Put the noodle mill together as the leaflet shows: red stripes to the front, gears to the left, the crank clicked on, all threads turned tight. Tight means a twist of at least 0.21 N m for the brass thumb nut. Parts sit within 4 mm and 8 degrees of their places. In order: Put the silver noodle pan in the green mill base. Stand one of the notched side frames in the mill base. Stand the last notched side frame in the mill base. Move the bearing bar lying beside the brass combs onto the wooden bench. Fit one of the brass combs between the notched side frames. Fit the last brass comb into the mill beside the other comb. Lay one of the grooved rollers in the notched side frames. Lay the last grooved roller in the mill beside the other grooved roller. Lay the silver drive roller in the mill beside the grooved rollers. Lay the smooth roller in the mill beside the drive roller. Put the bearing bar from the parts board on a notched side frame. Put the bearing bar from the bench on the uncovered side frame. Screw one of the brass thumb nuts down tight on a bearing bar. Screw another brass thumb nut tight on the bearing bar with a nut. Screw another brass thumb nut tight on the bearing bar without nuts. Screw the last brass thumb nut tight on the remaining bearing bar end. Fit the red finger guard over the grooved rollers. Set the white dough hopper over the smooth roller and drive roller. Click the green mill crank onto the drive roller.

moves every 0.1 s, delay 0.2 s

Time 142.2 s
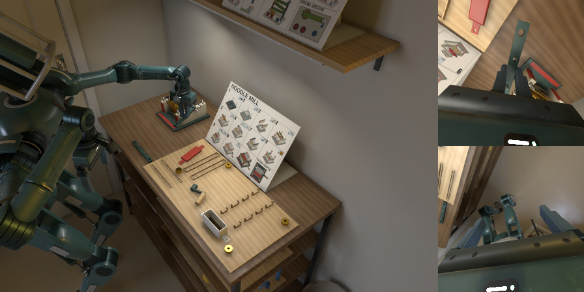C541 R408688430500600500488500401110e383660363 L458734572499600500411499545017e388692596

L505493538500518500500
L505492537501518499500
L504492534501518499500
L504495531500516500500
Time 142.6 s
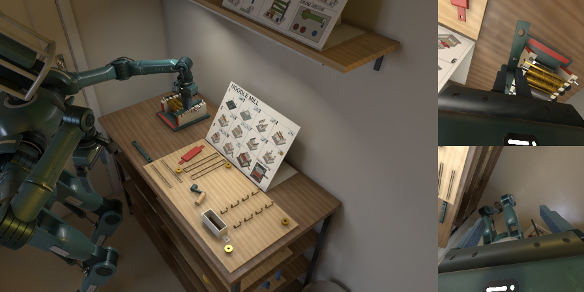C541 R408688430500600500488500401110e383660363 L460731589500600500427500568017e387688599

L503503521500510500500
L501511510
L500509504
hold
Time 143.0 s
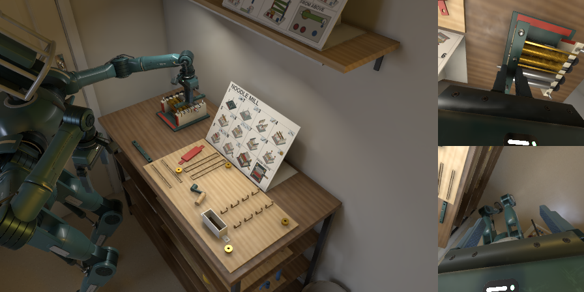C541 R408688430500600500488500401110e383660363 L461731598500600500438500579017e387687599

hold
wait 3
L501499499
hold
L501498499
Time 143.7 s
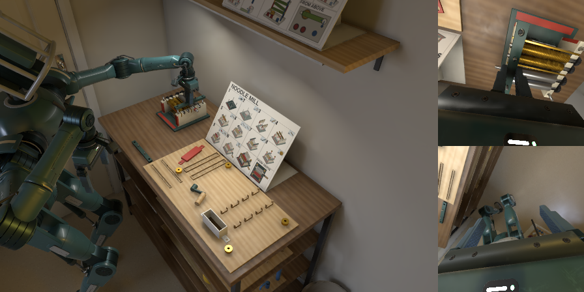C541 R408688430500600500488500401110e383660363 L461733599500600500438500579017e386688599

hold
hold
L500500500
L500502500500501500500
L499504500500501501500
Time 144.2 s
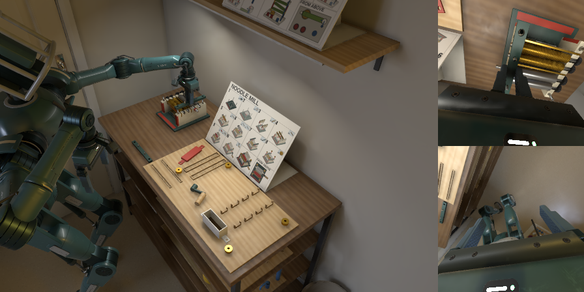C541 R408688430500600500488500401110e383660363 L461733599500600500438500579017e387688598

L499505500
L500505500
L500504500
L500505499
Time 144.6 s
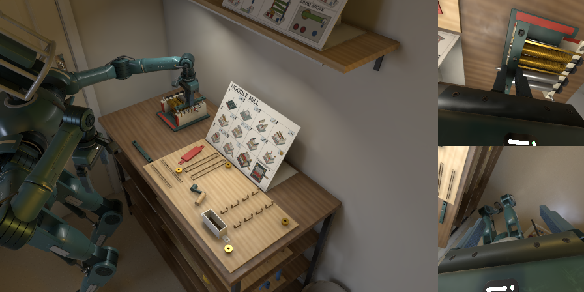C541 R408688430500600500488500401110e383660363 L461735599499600500439499579017e387688598

L500505500
L500505500
L500505500
L500505500
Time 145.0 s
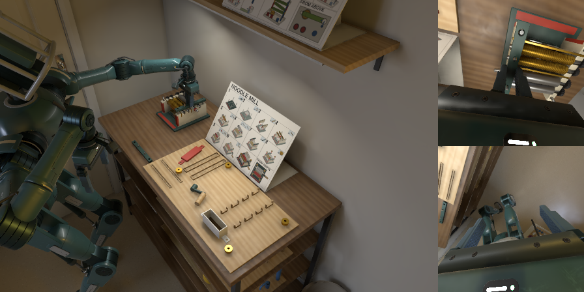C541 R408688430500600500488500401110e383660363 L461737599499600500439499579017e387689598

L500505499
L500504499
L500503500
L500502500
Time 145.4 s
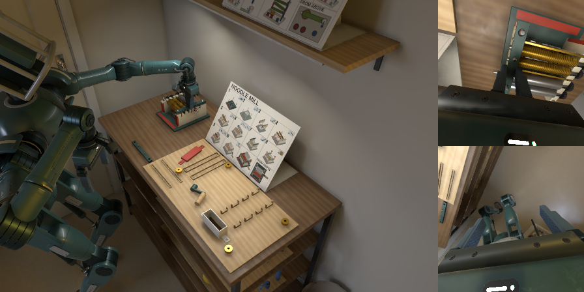C541 R408688430500600500488500401110e383660363 L461740599499600500439499579017e387690598

hold
hold
L500501499500500500512
hold
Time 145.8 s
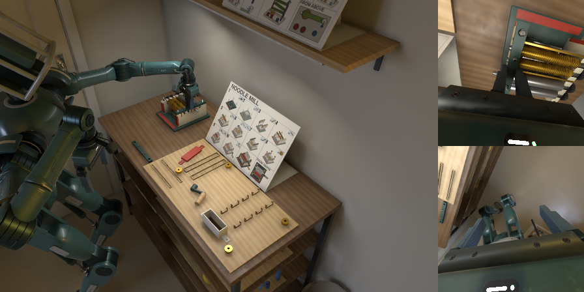C541 R408688430500600500488500401110e383660363 L461741599499600501439499579017e386691598

L500501500500500501500
L500500501
L500499500
L500496500
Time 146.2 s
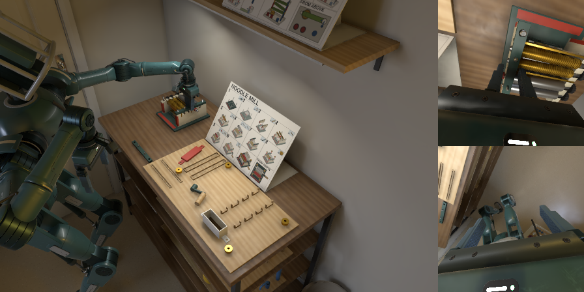C541 R408688430500600500488500401110e383660363 L461741599499600501439499579029e387691598

L500491500
L500483500
L496478496500497500500
L485481484500488500500
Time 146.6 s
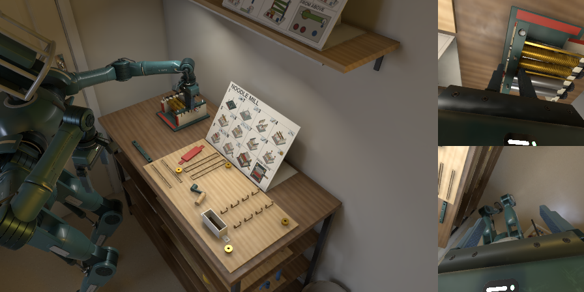C541 R408688430500600500488500401110e383660363 L461739599499600501439499579029e387690598

L474488474500478500500
L467499467500473500500
L465508464500471500500
L464513463499469500500
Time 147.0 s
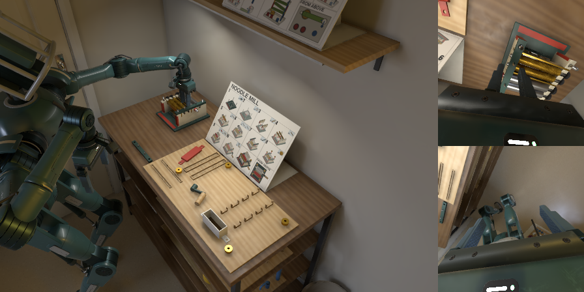C541 R408688430500600500488500401110e383660363 L455731592499600501426499567029e382689602

L464515463499469500500
L464516463499469501500
L465517463499469501500
L466517463499470500500
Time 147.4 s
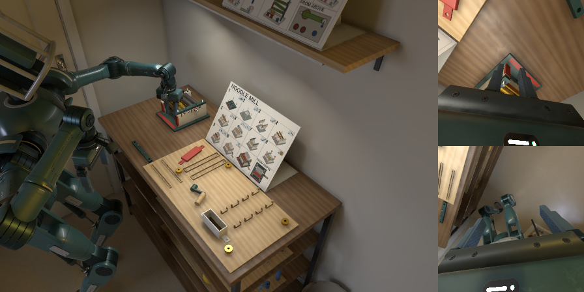C541 R408688430500600500488500401110e383660363 L440736576500600501404500528029e373694608

L465518463499470500500
L465518464500470500500
L466518464500470500500
L467519464499469500500
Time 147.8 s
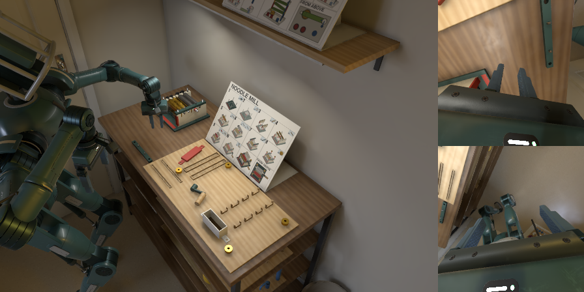C541 R408688430500600500488500401110e383660363 L425743560500600500402500482029e369699609

L471519470499473501500
L483520482500485501500
L493518493
L498510498
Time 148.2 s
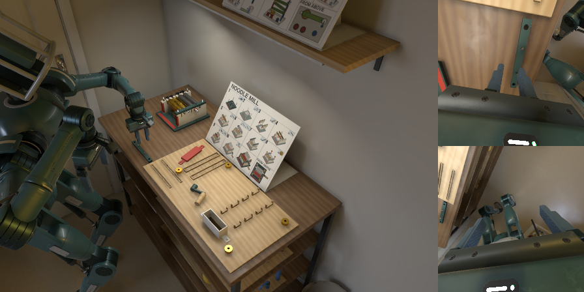C541 R408688430500600500488500401110e383660363 L411752545500600500419501442029e370706607

hold
hold
L500500500499500500506
hold
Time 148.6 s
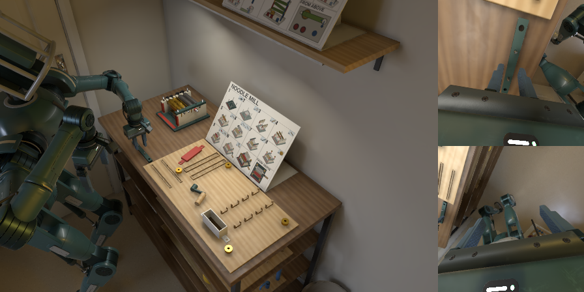C541 R408688430500600500488500401110e383660363 L409757543500600501421500439029e369708606

hold
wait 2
L500503500
L500507500
L500510500
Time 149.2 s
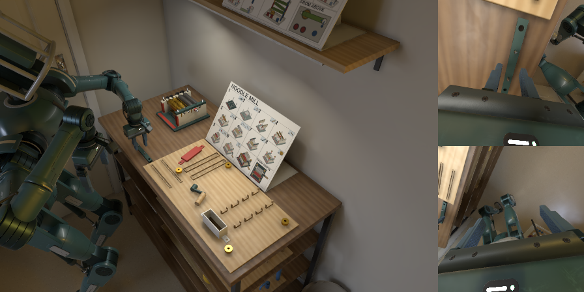C541 R408688430500600500488500401110e383660363 L409757543500600500421500439035e369708606

L500511500
L500509500
L500506500
hold
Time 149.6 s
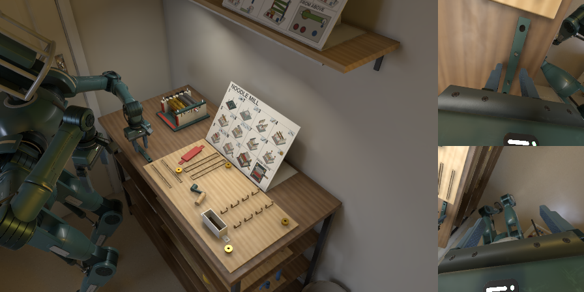C541 R408688430500600500488500401110e383660363 L409761543500600500421500439035e368710606

hold
L500500500500500500464
hold
hold
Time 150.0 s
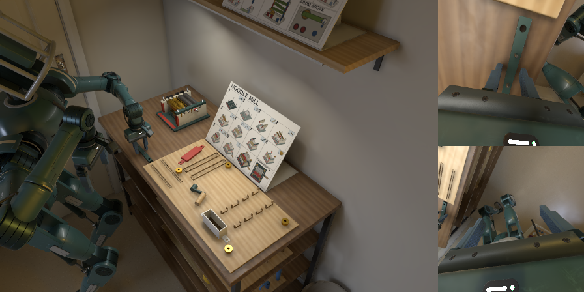C541 R408688430500600500488500401110e383660363 L409762543500600500421500439035e368710606

hold
hold
L500498500
L500496500
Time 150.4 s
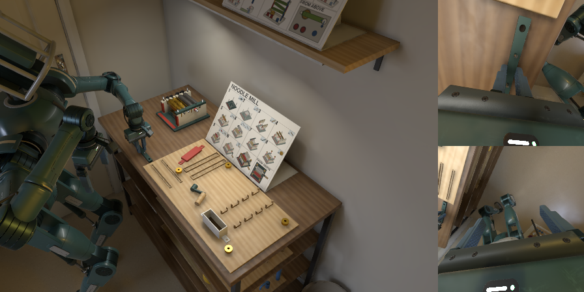C541 R408688430500600500488500401110e383660363 L409762543500600500421500439017e368710606

L502489504500498500500
L504482509500496500500
L507476520500490500500
L512473532500482500500
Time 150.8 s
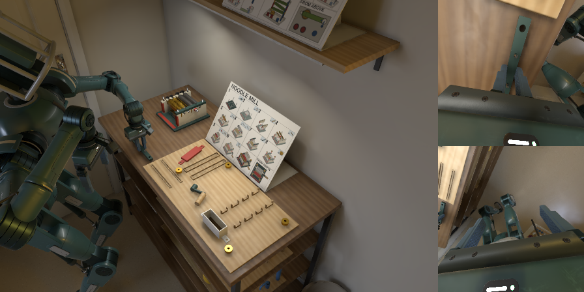C541 R408688430500600500488500401110e383660363 L410759544500600500422500437017e368709606

L515473540500478500500
L516474541500478500500
L516474541501478500500
L516473541501478500500
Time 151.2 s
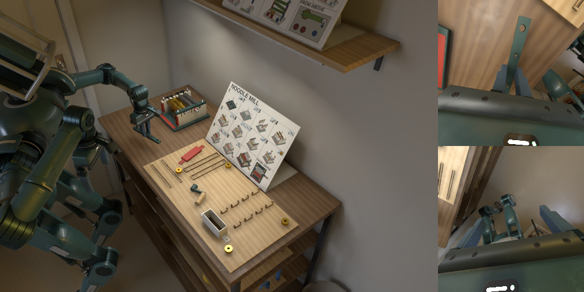C541 R408688430500600500488500401110e383660363 L415748559500600500442500418017e363702611

L516475542500477500500
L517477544500477500500
L517482545501477500500
L518485545501475500500
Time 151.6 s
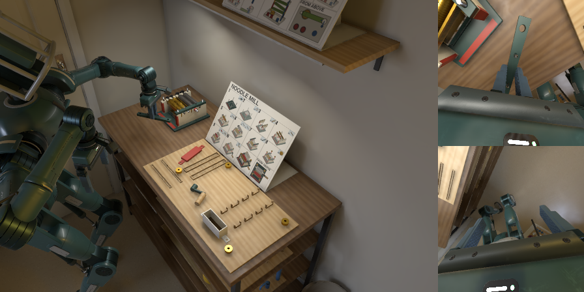C541 R408688430500600500488500401110e383660363 L422737577500600499474499404017e359696615

L518490547501474500500
L519494548501474499500
L519496548501475499500
L519496548500475499500
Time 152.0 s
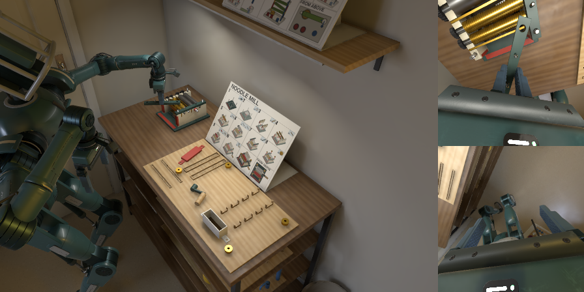C541 R408688430500600500488500401110e383660363 L429731598499600500512500401017e358693616

L519497547500473500500
L519498547501472500500
L515504535502481500500
L508510519501491499500
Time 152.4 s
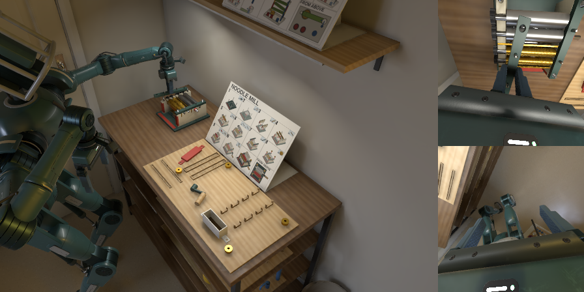C541 R408688430500600500488500401110e383660363 L438730622500600499555499416017e365691613

L504509507501498499500
hold
hold
hold
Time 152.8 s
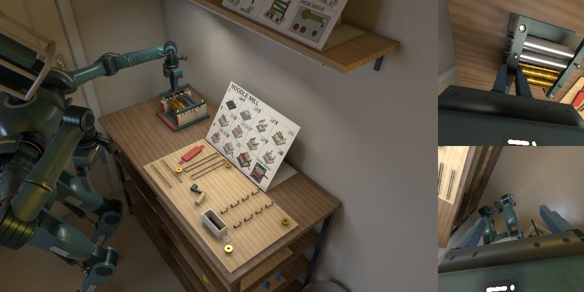C541 R408688430500600500488500401110e383660363 L440733627500600500561500421017e367692612

hold
L500501500
L500503500
L500505500
L500505500499500499500
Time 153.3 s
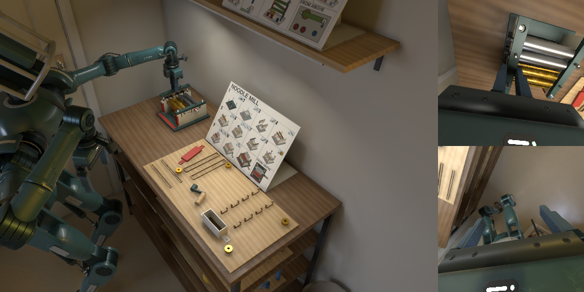C541 R408688430500600500488500401110e383660363 L440733627500600500561500421017e368692612

L500505500
L500504500
L500504500
L500504500
